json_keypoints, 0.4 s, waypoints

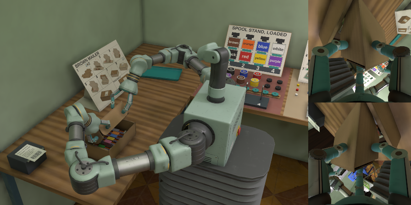R 497 -60 958, 13 63 -77, -92 -22 -34, 60, tips 0 -38 146, 33 19 146, -33 19 146. L 503 122 957, 9 -64 -77, 90 -28 34, 60, tips 0 38 146, 32 -18 146, -33 -19 146. Base. Camera -210 1036 1817, 36 -76 -54, -91 -43 -1
{"right": {"points": [481.4, -135.1, 1049.8, 533.9, -51.2, 971.1, 460.6, -68.7, 944.1], "thumb": [0.0, -38.4, 146.3], "index": [32.7, 18.7, 145.8], "middle": [-32.8, 19.3, 146.1]}, "left": {"points": [493.0, 197.9, 1048.9, 539.1, 110.2, 970.3, 467.5, 132.9, 943.5], "thumb": [0.0, 38.3, 146.2], "index": [32.4, -18.0, 146.0], "middle": [-33.3, -18.8, 146.3]}, "base": [0.0, 0.0, 0.000]}

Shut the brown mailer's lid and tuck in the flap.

{"right": {"points": [474.5, -128.0, 1032.4, 531.2, -48.8, 949.9, 453.8, -73.4, 918.8], "thumb": [0.0, -40.0, 146.5], "index": [35.8, 20.3, 146.4], "middle": [-36.7, 20.8, 146.5]}, "left": {"points": [486.0, 191.1, 1031.9, 536.8, 108.3, 949.3, 461.9, 138.2, 918.4], "thumb": [0.0, 40.2, 146.5], "index": [35.1, -21.1, 146.5], "middle": [-36.3, -20.8, 147.3]}, "base": [0.1, 0.0, 0.000]}
